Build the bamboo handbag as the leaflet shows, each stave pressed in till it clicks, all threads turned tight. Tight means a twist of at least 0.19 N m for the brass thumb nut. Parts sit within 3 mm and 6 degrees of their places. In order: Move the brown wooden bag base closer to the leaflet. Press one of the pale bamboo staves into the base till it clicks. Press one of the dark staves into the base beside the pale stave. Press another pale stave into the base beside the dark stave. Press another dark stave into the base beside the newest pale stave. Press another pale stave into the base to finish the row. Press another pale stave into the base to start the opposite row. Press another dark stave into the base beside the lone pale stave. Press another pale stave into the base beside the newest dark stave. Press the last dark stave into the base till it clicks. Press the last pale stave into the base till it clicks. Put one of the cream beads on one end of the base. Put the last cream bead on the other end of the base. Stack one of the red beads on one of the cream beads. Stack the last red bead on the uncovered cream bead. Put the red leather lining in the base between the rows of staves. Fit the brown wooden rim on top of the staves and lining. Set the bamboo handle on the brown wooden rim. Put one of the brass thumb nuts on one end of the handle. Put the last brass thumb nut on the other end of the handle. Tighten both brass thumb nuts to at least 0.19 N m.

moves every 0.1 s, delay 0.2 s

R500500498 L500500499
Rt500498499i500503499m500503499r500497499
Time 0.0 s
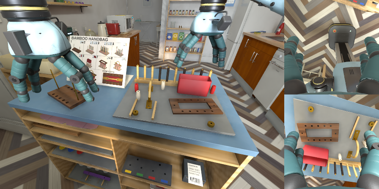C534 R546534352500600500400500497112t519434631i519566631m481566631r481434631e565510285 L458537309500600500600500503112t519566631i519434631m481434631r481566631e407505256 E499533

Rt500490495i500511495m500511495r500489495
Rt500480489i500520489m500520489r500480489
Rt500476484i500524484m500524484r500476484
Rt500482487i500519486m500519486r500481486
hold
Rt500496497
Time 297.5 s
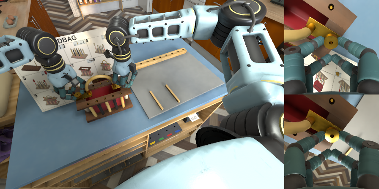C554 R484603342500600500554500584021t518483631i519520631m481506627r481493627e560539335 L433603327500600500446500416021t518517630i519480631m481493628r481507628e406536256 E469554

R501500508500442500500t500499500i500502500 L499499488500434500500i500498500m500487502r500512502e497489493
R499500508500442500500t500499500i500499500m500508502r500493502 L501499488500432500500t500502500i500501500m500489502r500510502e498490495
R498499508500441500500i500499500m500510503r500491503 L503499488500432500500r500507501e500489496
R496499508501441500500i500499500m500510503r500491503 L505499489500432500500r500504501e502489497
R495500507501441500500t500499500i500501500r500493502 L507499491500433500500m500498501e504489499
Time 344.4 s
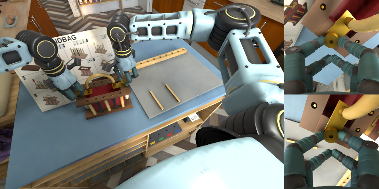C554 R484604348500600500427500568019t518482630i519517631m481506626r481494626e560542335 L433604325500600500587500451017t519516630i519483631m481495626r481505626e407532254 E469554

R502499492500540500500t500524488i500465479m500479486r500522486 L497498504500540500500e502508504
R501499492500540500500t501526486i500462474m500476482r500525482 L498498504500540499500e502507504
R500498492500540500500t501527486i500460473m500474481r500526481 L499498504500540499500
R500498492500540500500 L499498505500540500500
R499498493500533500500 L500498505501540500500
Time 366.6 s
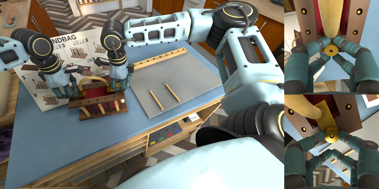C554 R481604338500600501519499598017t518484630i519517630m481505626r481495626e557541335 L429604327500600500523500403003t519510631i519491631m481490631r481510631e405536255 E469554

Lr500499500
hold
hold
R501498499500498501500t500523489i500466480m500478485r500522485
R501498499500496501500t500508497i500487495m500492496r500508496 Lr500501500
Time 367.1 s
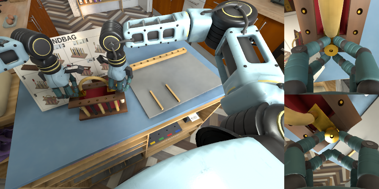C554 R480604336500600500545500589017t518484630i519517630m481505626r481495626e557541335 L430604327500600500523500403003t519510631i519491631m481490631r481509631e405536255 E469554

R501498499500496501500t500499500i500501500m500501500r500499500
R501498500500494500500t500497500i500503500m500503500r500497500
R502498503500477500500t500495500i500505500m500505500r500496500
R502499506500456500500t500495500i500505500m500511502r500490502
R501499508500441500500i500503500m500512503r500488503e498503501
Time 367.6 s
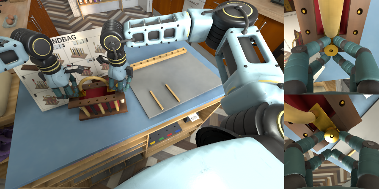C554 R480604337500600500541500591022t518481630i519520631m481507627r481493627e557541335 L429604327500600500523500403003t519510631i519491631m481490631r481510631e405536255 E469554

R500500509500435500500i500501500m500511503r500489503e496502501
R497500509500434500500m500507503r500492503e495502501
R496500508500437500500t501500501m500505502e493503501
R497499505500456500500r500497501e493503501
Re497499500
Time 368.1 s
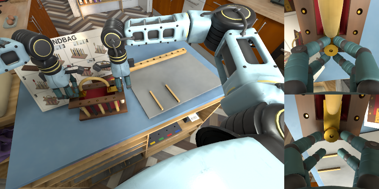C554 R480604340500600499462500592031t518476630i519523631m481520630r481480630e557543336 L429605327500600500523500403003t519510631i519490631m481490631r481510631e405536255 E469554

R499499499500493500500
R500499499
hold
hold
R501500498501502500500t500507499i500495500m500494500r500506500 Lm500501499
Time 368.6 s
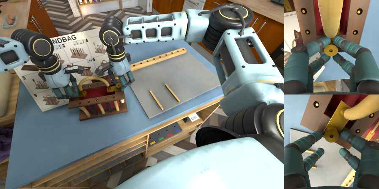C554 R479604342500600499429501571031t519476631i519523631m481523631r481477631e556542336 L429604327500600501523500403003t519510631i519490631m481490631r481510631e405536255 E469554

R501501497501504501500t500513499i500489500m500488500r500512500
Rt500512500i500489500m500488500r500512500
R501500498501502500500t500504498i500493497m500494497r500506497
Rt500515492i500475487m500481489r500519489 Lm500499500
Rt500525485i500460474m500469478r500531478 Lm500499501
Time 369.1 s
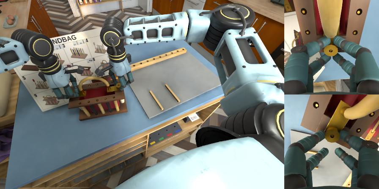C554 R480604342499600500431500573021t519483632i519520632m481514631r481486631e556542336 L429604327500600501523500403003t519510631i519490631m481491630r481510631e405536255 E469554

R500500499500501500500t500527484i500458471m500470477r500530477
R500499499500502500500t499529484i500457471m500472479r500528479
R501499497500511500500
R502499496500521500500
R503499495500529500500
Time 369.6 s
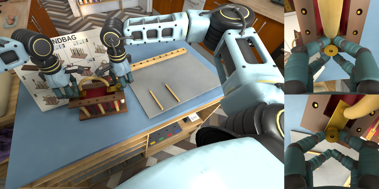C554 R480604342500600500433499575018t519484630i519518630m481505626r481495626e556542336 L429604327500600500523500403003t519510631i519490631m481490631r481510631e405536255 E469554

R503499494500533500500
R502499494500534500500
R502499494500534500500
R501499494500533500500
R501499494500532500500
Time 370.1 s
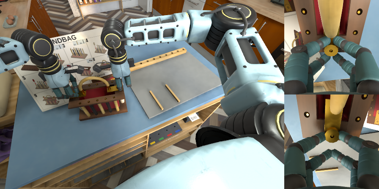C554 R481604340500600501472499596017t517485630i519518630m481505626r481495626e557542336 L429604327500600500523500403003t519510631i519490631m481490631r481510631e405536255 E469554

R500499495500523500500
hold
hold
hold
hold
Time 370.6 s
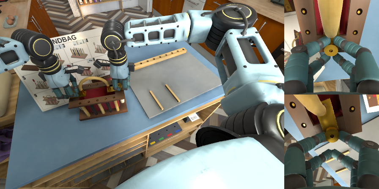C554 R481604338500600501506499600017t517485630i519518630m481505626r481495626e557542336 L429604327500600500523500403003t519510631i519490631m481490631r481510631e405536255 E469554

R500499499499500500500t501515494i499476489m500485491r500515491 Lt500512500i500488500m500486499r500512500
R501499499499499500500t500499500i500499500m500500501r500500499 Lt500515500i500485500m500481499r500515500
Rt500498500i500502500m500502500r500498500 Lm500483499
Rt500497500i500503500m500503500r500497500 Lm500493500
L498499498m500500501
R500500499500499500500 L497499498
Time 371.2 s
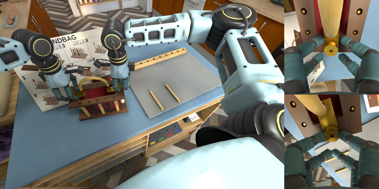C554 R481604338500600500505500600022t517482630i519520631m481507627r481493626e557542336 L429604327500600500523500403030t519524631i519477631m481474630r481523631e405536255 E469554

R500500500500492500500m500505501r500496501 L495499497500497500500m500502500
R499499501500485500500t501499501m500508503r500492503 L493499496500493500500
R500499502500479500500t501498501m500510504r500490504 L492499495500487500500
R500499502500478500500m500509503r500491503 L493499494500483500500
R500499502500484501500t501499500m500506502r500494502 L496499494500481500500
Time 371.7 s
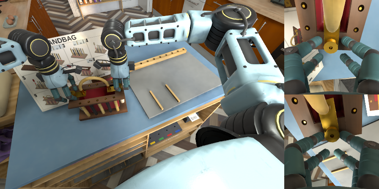C554 R481604339500600500497500600025t517480630i519521631m481512627r481488627e557542336 L428604326500600500526500404033t519525631i519475631m481475631r481525631e404536254 E469554

Rm500504501 L498499495500481500500
Rr500498501 L499499497500487500500
L500499498500493500500
R500500498
Rr500499500
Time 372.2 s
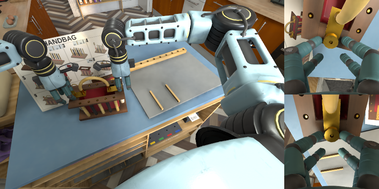C554 R481604340500600499477501597026t518479631i519521631m481521631r481480630e557543336 L426604325500600500550500413033t519525631i519475631m481476631r481525631e403535252 E469554

hold
Lt500495500i500506500m500505500r500494500
L500500499500501500500t500489500i500512500m500511500r500488500
L500500499500502500500t500489500i500512500m500511500r500488500
Lt500497500i500504499m500503499r500497499
Lt500490495i500520490m500516492r500484492
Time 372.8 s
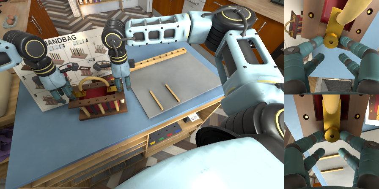C554 R481604340500600499477501597026t518479631i519521631m481521631r481478631e557543336 L426604325500600500552500414024t519520631i519480631m481480631r481520631e403535252 E469554

Lt500479488i500536478m500530481r500471481
Lt500474484i500542470m500534475r500466475
Li500540472m500526481r500474481
L501498498500502500500t499472485i500543470m500528480r500472480
L500498499500508500500e503499503
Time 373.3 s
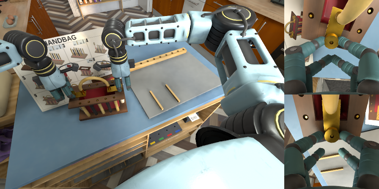C554 R481604340500600499477501597026t518479631i519521631m481521631r481478631e558543336 L426604325500600500550500414017t519516629i519483631m481495625r481505625e403535252 E469554

Re497496500 L500498500500516500500
L499498502500521500500
L499499502500523500500
L500499501500519500500
L500499500500514500500
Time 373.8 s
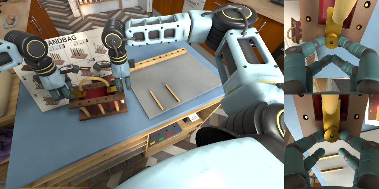C554 R481604340500600499477500597026t518479631i519521631m481521631r481478631e558542335 L426605326500600500534500406017t519516629i519483631m481495626r481505626e403535253 E469554

L500499498500495500500
hold
hold
hold
hold
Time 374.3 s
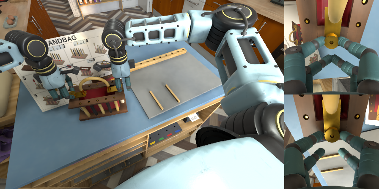C554 R481604340500600499477500597026t518479631i519522631m481521631r481478631e557542336 L425605326500600500530500405017t519516629i519483631m481495626r481505626e403536253 E469554

L500499499500508500500
L500498500500514499500
L500498500500513499500
hold
L500499498500499500500
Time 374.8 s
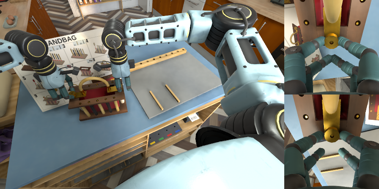C554 R481604340500600499477501597026t518479631i519522631m481521631r481478631e557542336 L425605326500600500521500402017t519516629i519483631m481495626r481505626e403537253 E469554

hold
hold
L500499498500500500500
hold
Rt500493500i500507500m500507500r500494500 Lt499478490i500535480m500522485r500478485
